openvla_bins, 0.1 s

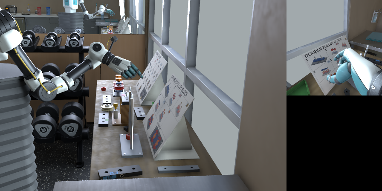R -33 -95 1618, 63 60 50, 56 10 -82, 39, tips 15 10 124, 16 84 126, 6 43 74, -10 40 66, -21 39 59. Base. Camera 661, 2 -95 -30

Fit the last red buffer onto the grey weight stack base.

128 128 130 127 128 128 104 128 128 128 128 128 128 128 128 128 128 128 128 128 128 128 136 138 138
